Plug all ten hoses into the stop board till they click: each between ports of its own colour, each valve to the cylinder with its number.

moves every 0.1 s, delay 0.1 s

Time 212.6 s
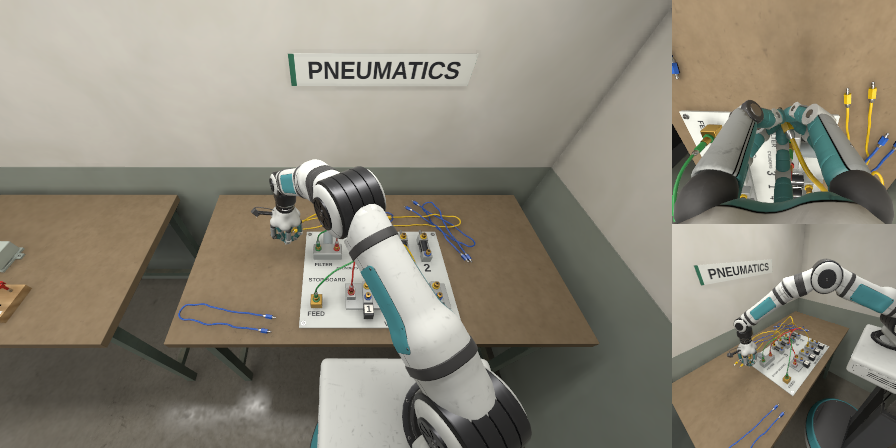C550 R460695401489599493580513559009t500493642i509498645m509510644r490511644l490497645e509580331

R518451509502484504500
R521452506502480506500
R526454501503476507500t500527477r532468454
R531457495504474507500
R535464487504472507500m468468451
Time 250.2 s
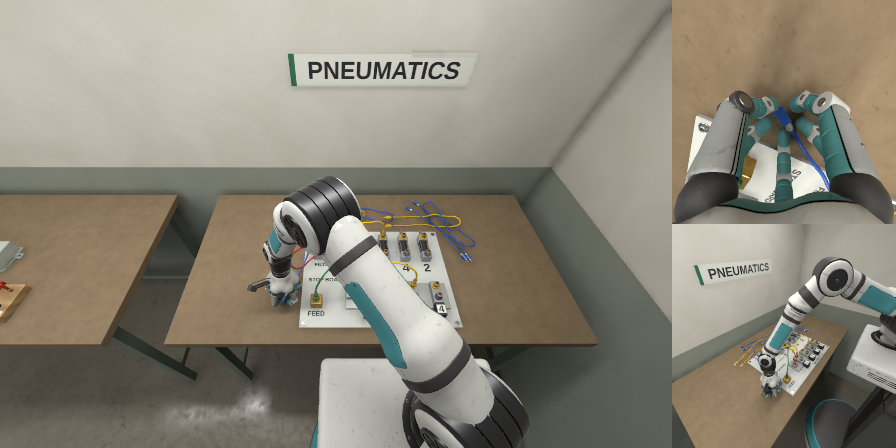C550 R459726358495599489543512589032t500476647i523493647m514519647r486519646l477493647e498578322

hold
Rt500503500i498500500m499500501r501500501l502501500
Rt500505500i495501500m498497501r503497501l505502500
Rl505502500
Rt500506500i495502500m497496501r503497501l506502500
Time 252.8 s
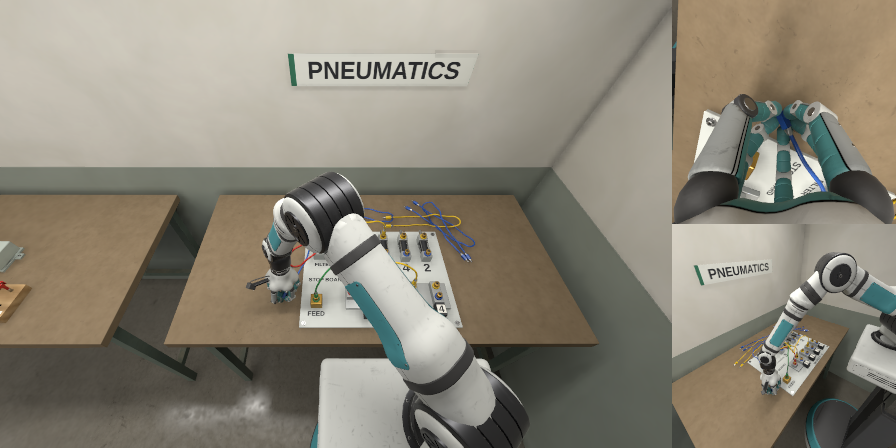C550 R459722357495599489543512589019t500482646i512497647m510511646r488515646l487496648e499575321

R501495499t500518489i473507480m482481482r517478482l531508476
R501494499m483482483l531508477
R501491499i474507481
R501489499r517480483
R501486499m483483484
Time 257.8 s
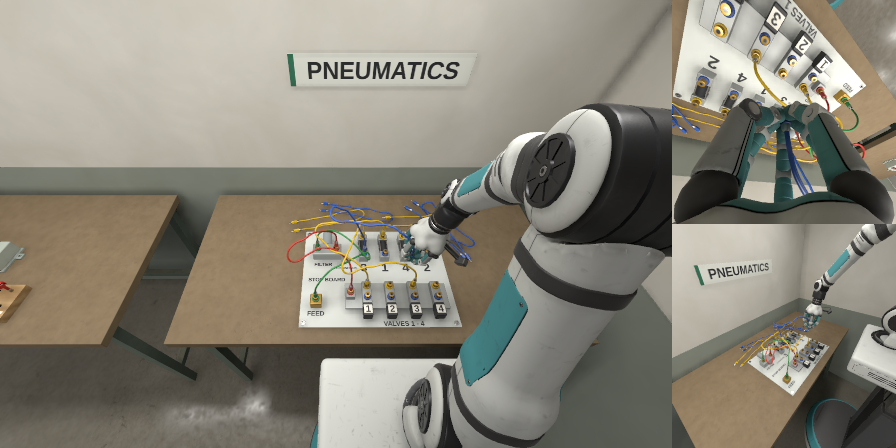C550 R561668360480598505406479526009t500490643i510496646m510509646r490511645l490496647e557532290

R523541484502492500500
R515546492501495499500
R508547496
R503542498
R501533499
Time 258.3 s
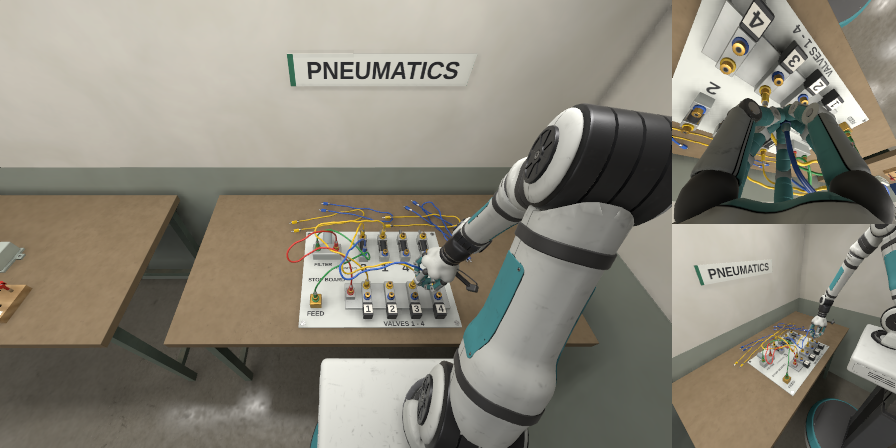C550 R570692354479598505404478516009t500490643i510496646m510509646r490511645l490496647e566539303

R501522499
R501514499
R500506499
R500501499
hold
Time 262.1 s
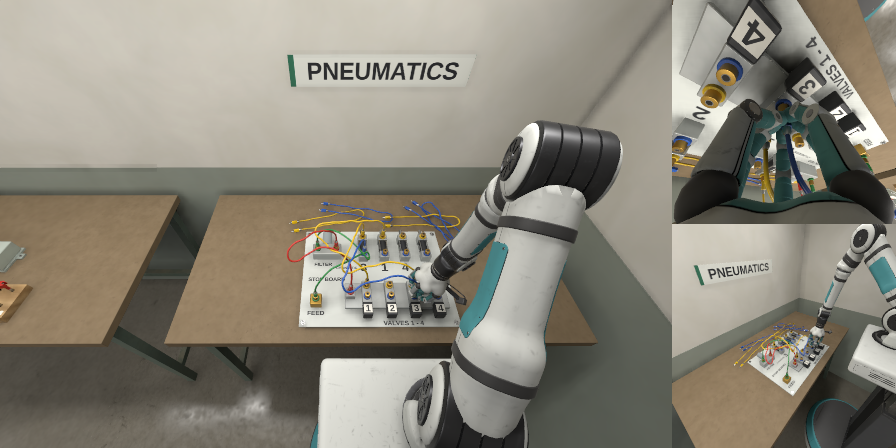C550 R571710356481598507403480516006t500494640i509498644m510508645r491510644l491498645e572553321

R500502499
R500500499
R501498499
hold
R501498499
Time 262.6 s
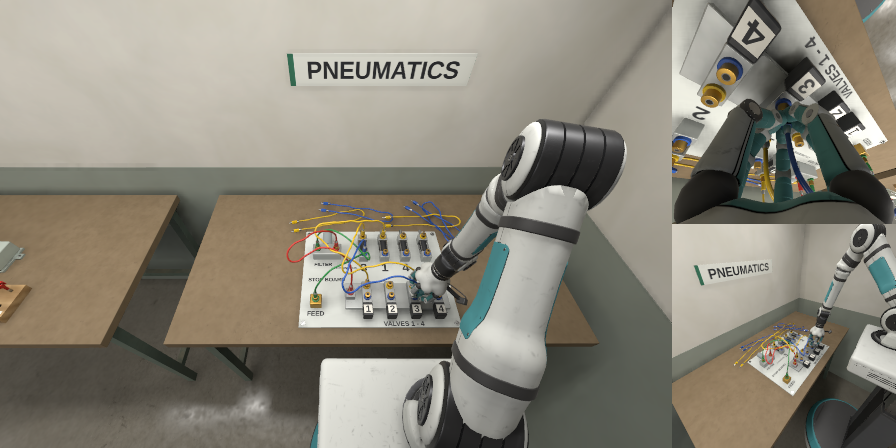C550 R571709354481598505403481516006t500493640i509498645m510508645r491510644l491498646e571552319

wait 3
R501499499t500514490i472509478m481478479r517479481l529509477
Rt500501500i499500500m500499500r500499500l501500500
Rt500499500i500500499m501500500r499500500l499500500
Ri500500499m500500499r500500499
R500501499t500500499i499500499
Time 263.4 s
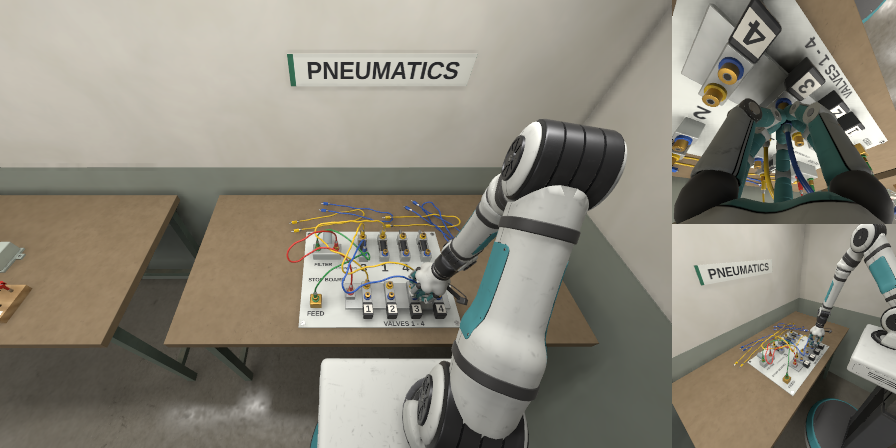C550 R571709354481598506403481516012t500491641i511497646m512511646r489512645l488497647e571552319

Rt500500499i500500499m499499499r500500499l500500499
Rt500496500i503499499m502503499r498503499l496498499
Rt500490503i509497500m503507500r496507500l490496499
Rt500489504i510497501m502507500r496508501l489496500
Rt500491504i508497501m501506501r498505502l492497501
Rt500495503r500502502
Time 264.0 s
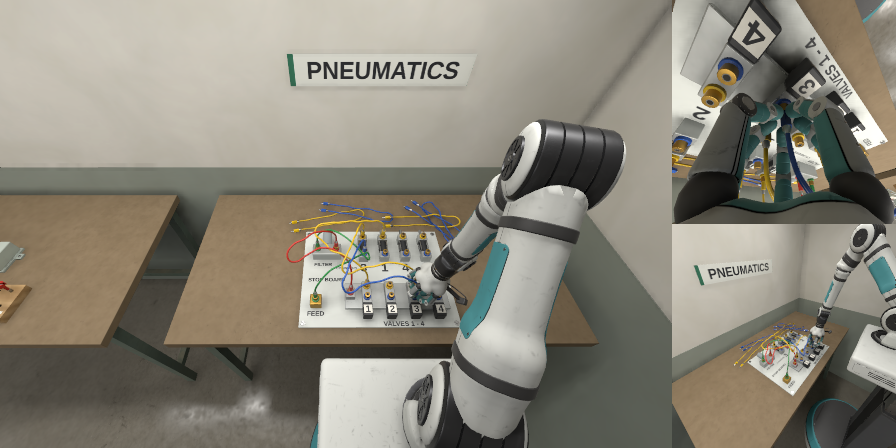C550 R571710354481598506403481516025t500483643i518495645m514516646r486517645l482494646e571552319

R500498499t500495502i504498501m501503501r500502502l497499501
R502491499t500492501i507498500m503506500r498504500l494498500
R505482498t500490500i509497500m505508500r496506500l491497500
R510473497t500492500
R514466496
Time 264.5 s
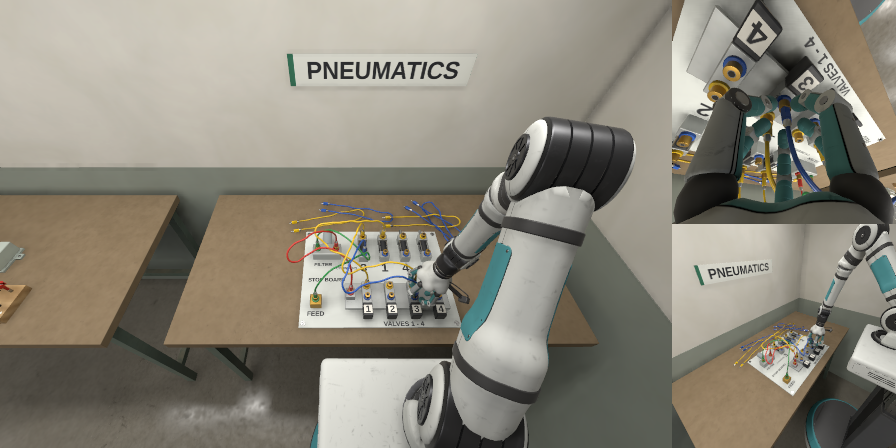C550 R572706354481598506403481516040t500472646i526492646m516522646r484523646l474492646e571549316

R519463495l498499500
R521464495r499501500
R520465495
R518467496
R514474497
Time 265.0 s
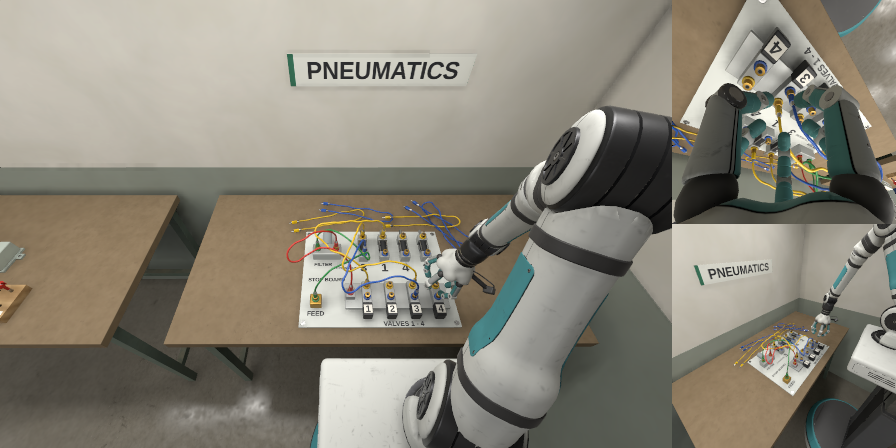C550 R582686352481598506403481516049t500467646i531490646m519526646r481526647l469490646e569538300

R509482498
R504491499
hold
hold
hold
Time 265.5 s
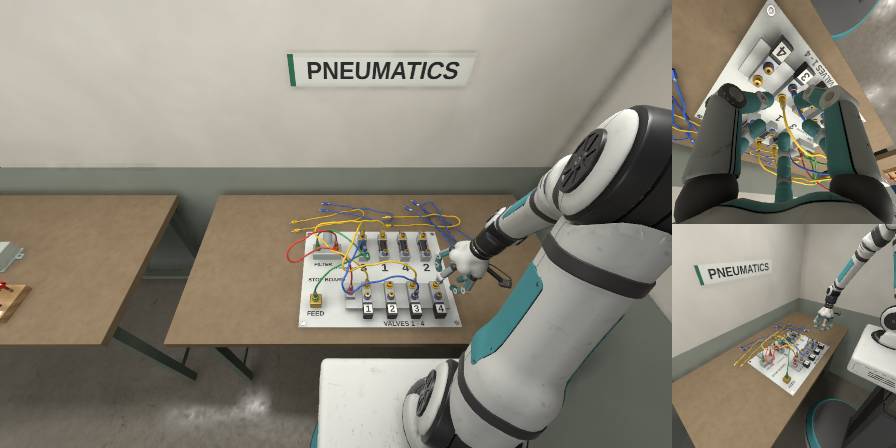C550 R586678352481598506403481516049t500467646i531490646m519526646r481526647l469490646e568535294

hold
hold
R499493504500505499500t500503500i498501500m498498500r502497500l503501500
R497486510499511499500t500504500i496501500m498497500r503496500l504501500
R494480517497519500500t500504500m498497500l504501500
R493477522496527500500t500504500i496501500m498496500r503496500l505501500
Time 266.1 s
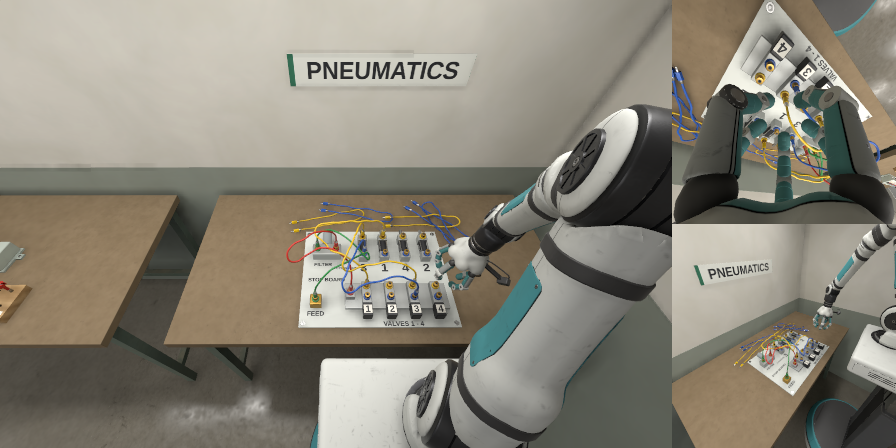C550 R585675354483598506405482524045t500469646i529491646m518525646r482525647l471491647e566534293

R492479525496531500500t500504500i496501500m498496500r502496500l505501500
R492483526497533500500t500504500i496501500m497497500r502497500l504501500
R493487526497534500500t500504499i494502498m496495498r504495498l506502498
R493491526497535500500t500513494i482506491m489485491r512484490l518506490
R492494526497535500500t500499500i500500501m500499500r501499500l501501500
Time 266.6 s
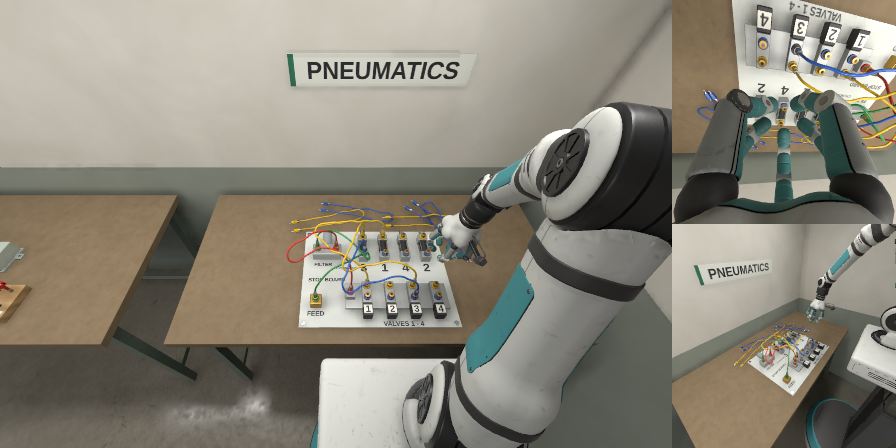C550 R581665368487599508434486574033t500475646i524492646m515520646r486519646l477492646e562534293

R492495526498535501500t500505498i493502497m496494497r505494497l507503497
R493496526498536501500t500494504i509497505m505507505r494509505l490497505
R493498525498536501500l493498503
R492499526499536501500
R492499527500536501500i503499501
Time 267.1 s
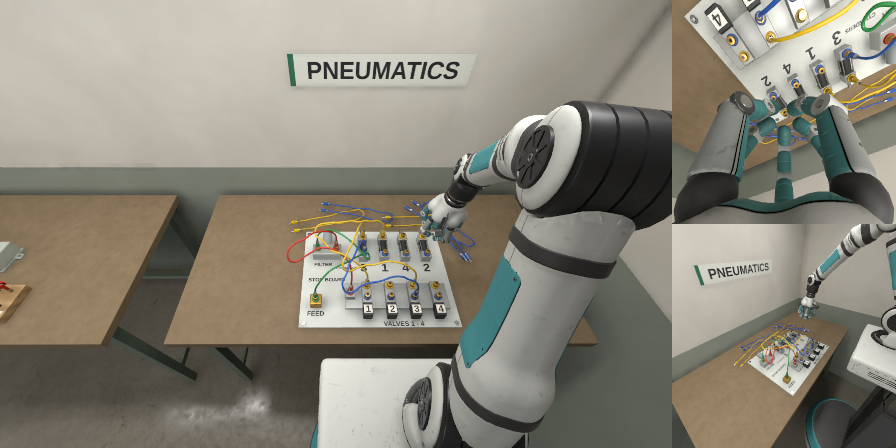C550 R577663383493599510496490599027t500478646i520493645m512517645r488517645l480494645e561537300

R492499529500535501500
R492499530500535502500
R491500532501534502500
R491499532501530501500
R492499526501523501500
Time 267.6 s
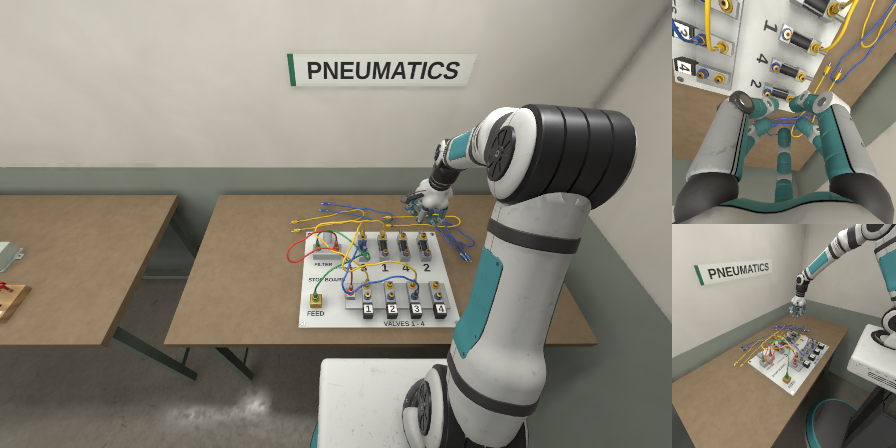C550 R572663400498599512559492580032t500476647i523492647m514519647r486520647l477493646e559542310

R494499518502514501500
R498499508501507501500
hold
R501499499
hold
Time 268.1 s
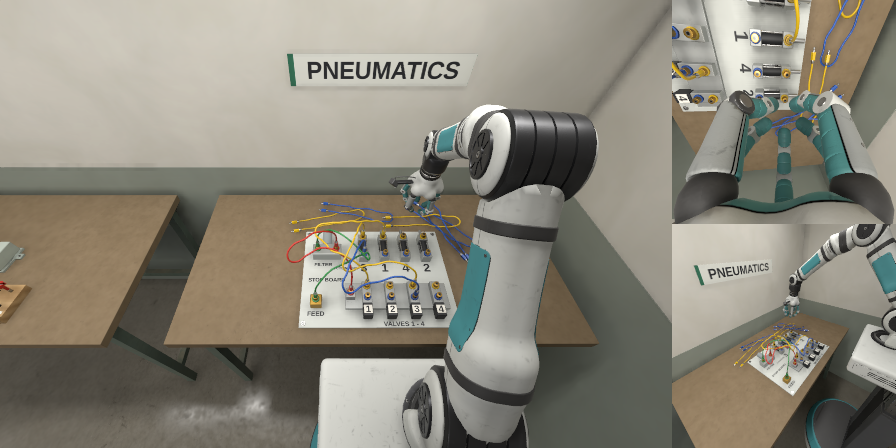C550 R569663409500599513577492563032t500476647i523492647m514519647r486520647l477493646e558546315

hold
B502506500
B507516500
B512528500
B515538500
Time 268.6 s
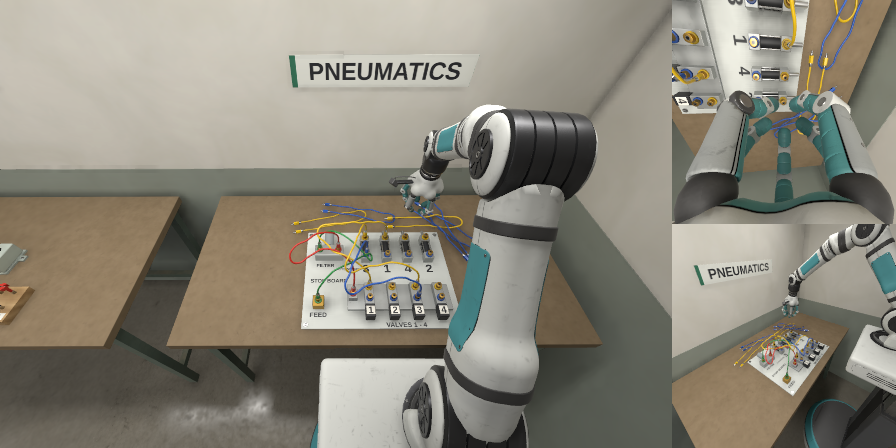C550 R569663410499599513577492564032t500476647i523492647m514519647r486520647l477493646e558546316

B518547499
B521553499
B523557500
B524558500
B523557500
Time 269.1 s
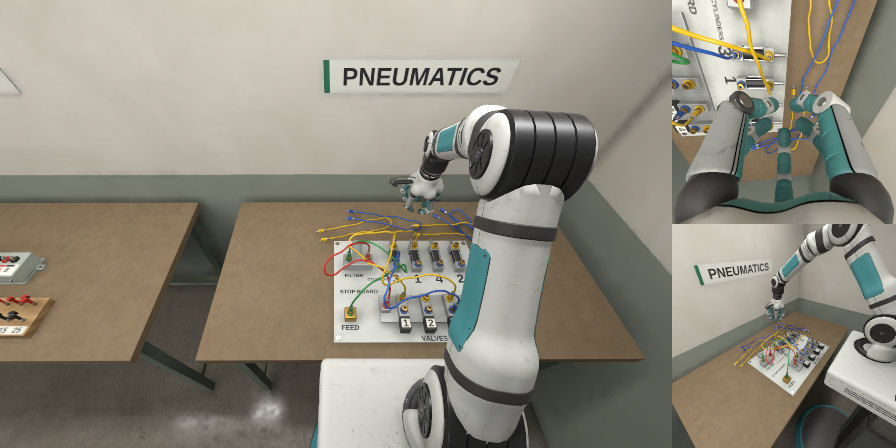C550 R569663409500599513577492564032t500476647i523492647m514519647r486520647l477493646e561546314

B522554500
B520549500
B517542499
B513533499
B509522500
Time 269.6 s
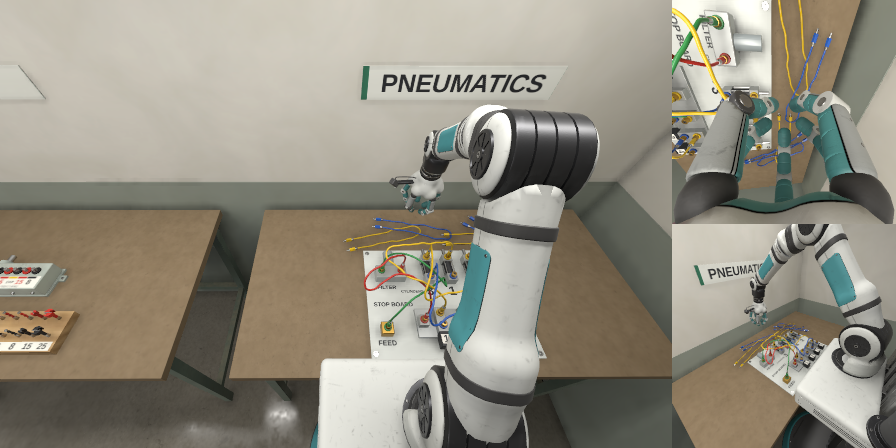C551 R570663409500599513577492564032t500476647i523492647m514519647r486520647l477493646e559546315

B504511500
hold
hold
hold
hold
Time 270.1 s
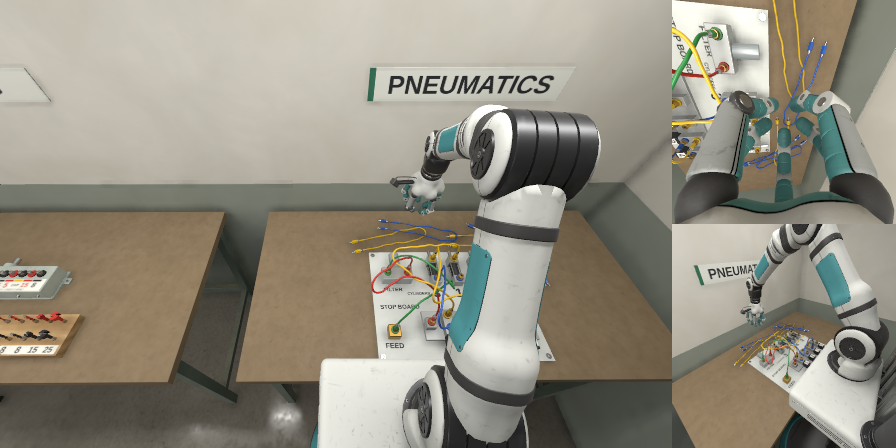C550 R570663409500599513577492564032t500476647i523492647m514519647r486520647l477493646e558546316

hold
hold
hold
hold
R498506504500502501500
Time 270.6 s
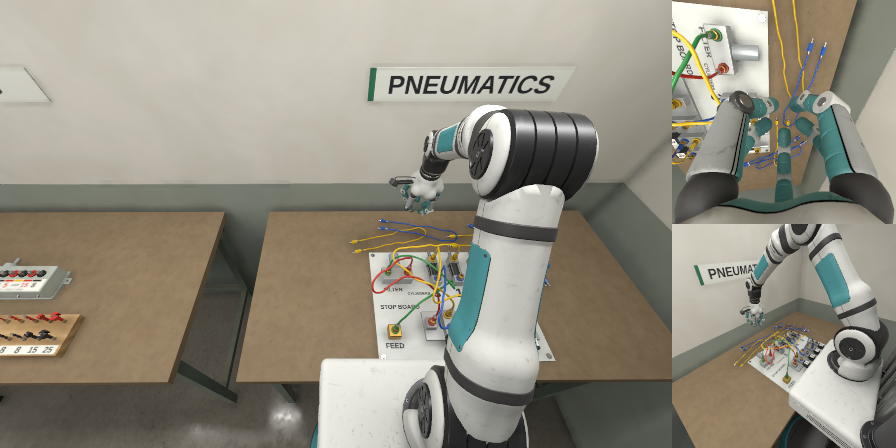C550 R569663409500599513577492564032t500476647i523492647m514519647r486520647l477493646e558546316

R495514511499506502500
R492524519498511503500
R489531524497517504500
R488536526496522505500
R488539525496524506500
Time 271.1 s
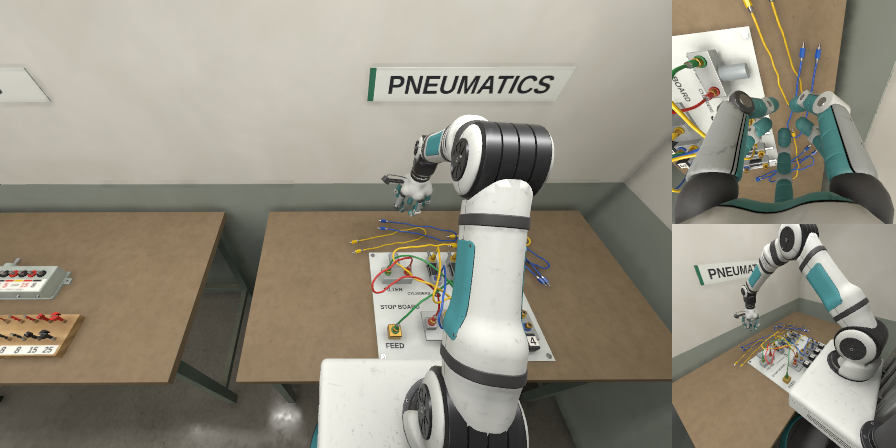C550 R565675419497600509589499546032t500476647i523492647m514519647r486520647l477493646e558556326

R490541523495525506500
R492542519495525506500
R493542514496522505500
R495540510496517503500
R497530506498511502500
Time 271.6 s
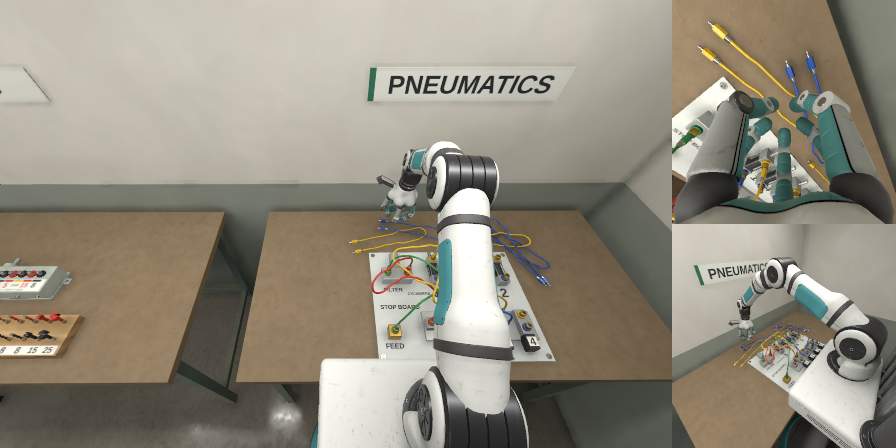C551 R559699429489599502599511502032t500476647i523492647m514519647r486520647l477493646e558580341

R499519503499506501500
R500508501500503501500
hold
hold
hold
hold
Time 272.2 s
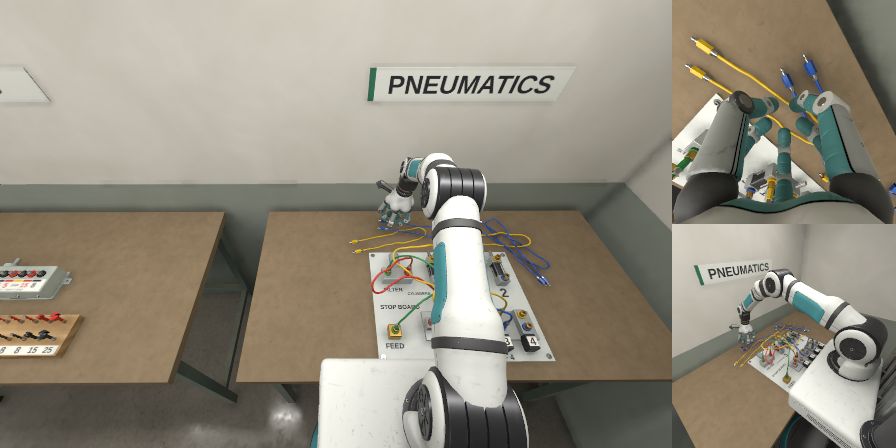C551 R559707431488599501599512493032t500476647i523492647m514519647r486520647l477493646e558589345

R498505502500502500500
R495513504500504500500
R492521506500506500500
R491524508501508500500
R492526506501507500500
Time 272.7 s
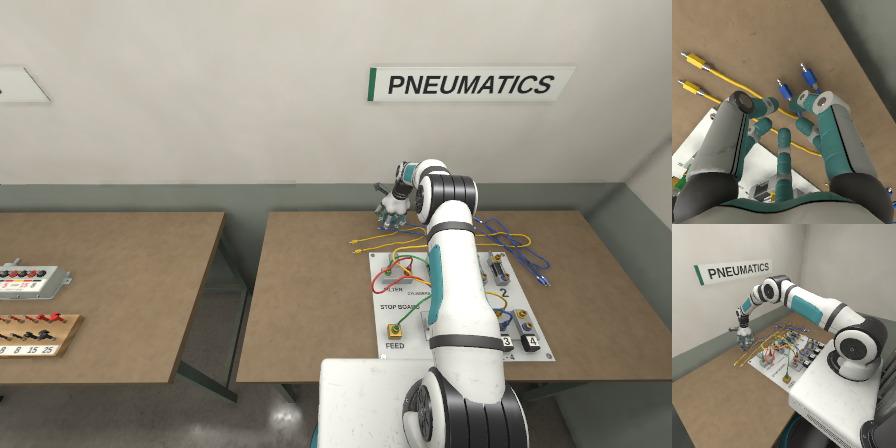C551 R555715434488599502598512484032t500476647i523492647m514519647r486520647l477493646e557598347

R494525504500504500500
R497520502
R500513500
R501508499501500500500
R501505498
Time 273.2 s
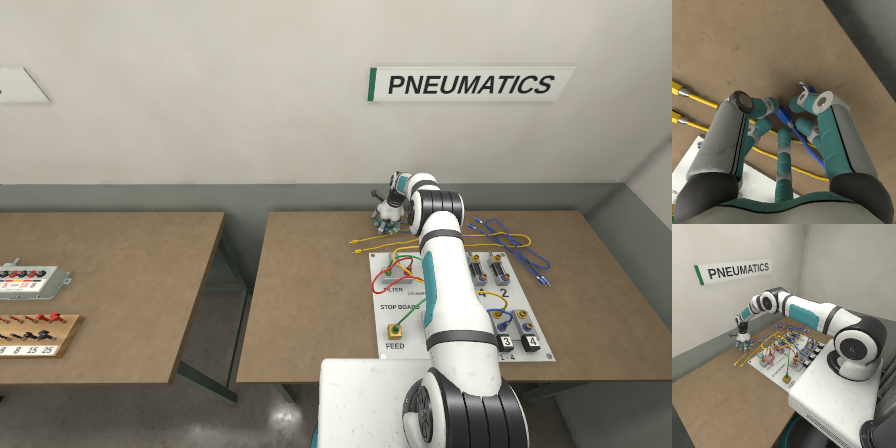C551 R554725436488599502597512481032t500476647i523492647m514519647r486520647l477493646e556607348

R501503498
R501503499t500500499
Rr499500500
Rm501501500
Rt500505500i497501500m499498500r502498500l503501500
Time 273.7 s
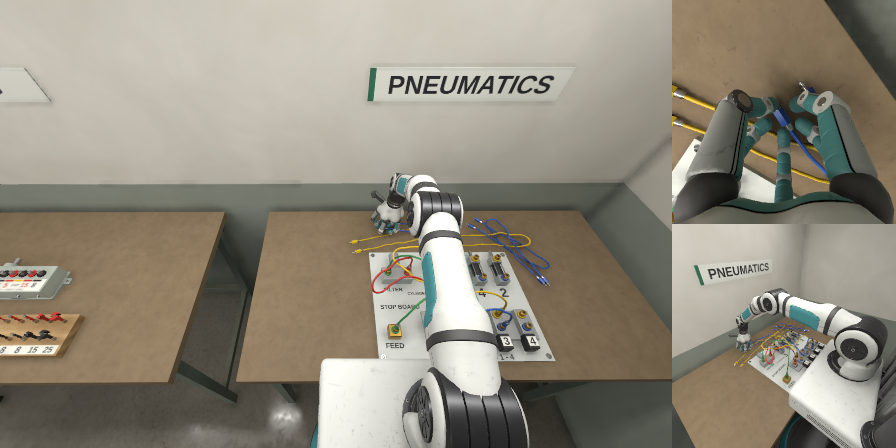C550 R554726436488599503597512481032t500475646i523492647m513519646r486519646l477493646e556609349

R500502498t500504500i495502500m498497500l504501500
Rt500505500m498497501r502498501l504501500
Rt500505500i495502500m498497501r502497501l505501500
Rt500505500i495502500m498497501r502497501l504501500
Rt500504500i495501500m497496500r500501500l505502500
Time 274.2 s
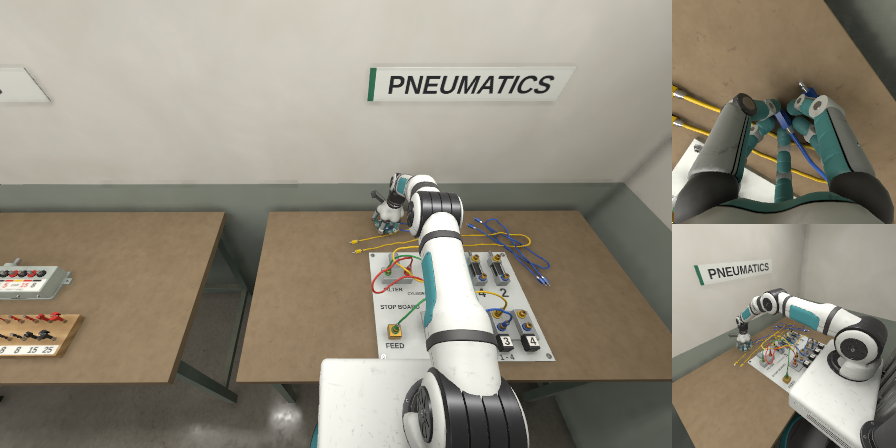C550 R554726436488599503597512481024t500479647i518494647m511515647r488516647l482494647e556608349

Rt500501499i495502500m497496500l505502500
Ri495502500m500500499l505502500
Ri495502500l501500500
Ri494502499l500500499
Rt500504499i496501498m498497499r501498500l505501498
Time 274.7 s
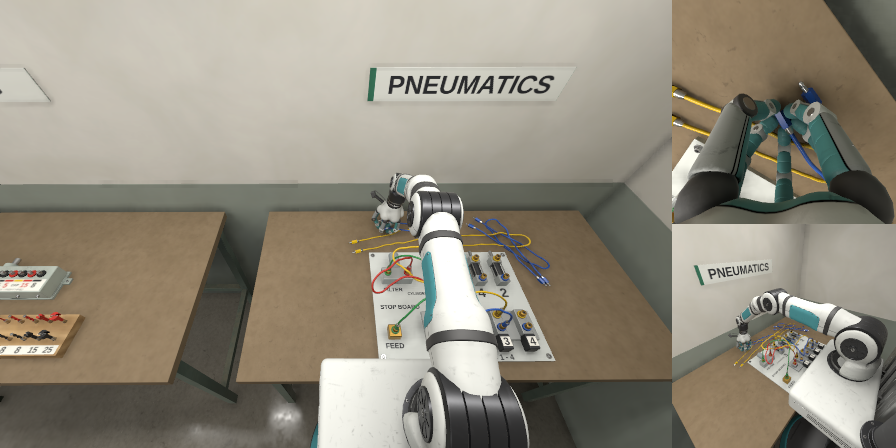C550 R554726436488599503597512481024t500480647i512497648m511514646r488518646l485495647e556608349

Rt500507497i492502495m494493496r504494497l509503495
Rt500510496i488503492m492489494r507490495l514504493
Rt500510495
R501501498r507490495l514504493
R501498498m493493495
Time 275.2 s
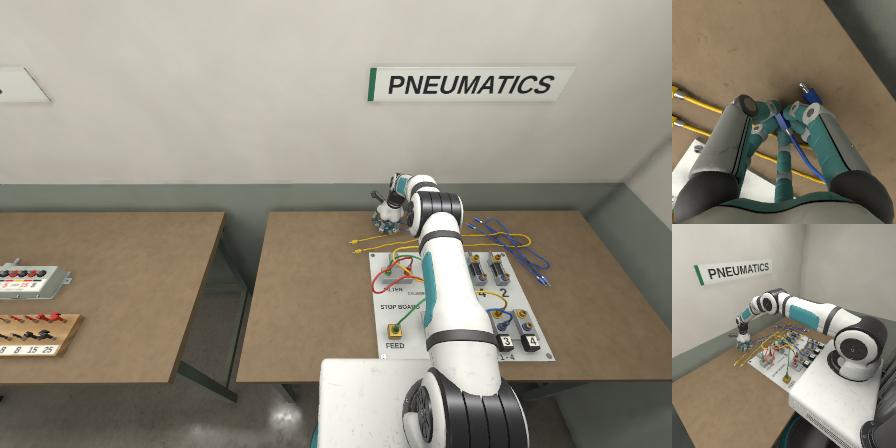C550 R554726436488599503597512481020t500481647i511497646m509511646r488517646l486496647e556609349

R501495498r506490494l514503492
R501492498i488503493m493491494r507490494l514504492
R501490499
R500491499
R500493499
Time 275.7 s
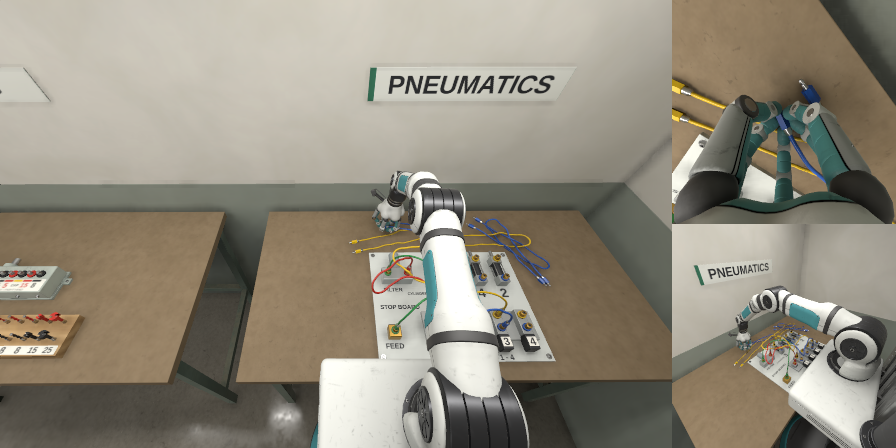C551 R554723436488599503597512481019t500482646i511497646m509511645r488516646l486496647e556606348

hold
hold
hold
R501498498t500515492i479506486m487484488r512483488l523507485
R501496498t500524485i469510474m481475477r519474478l533510473
R501494499t500526482i465511469m479472472r521471473l537512468
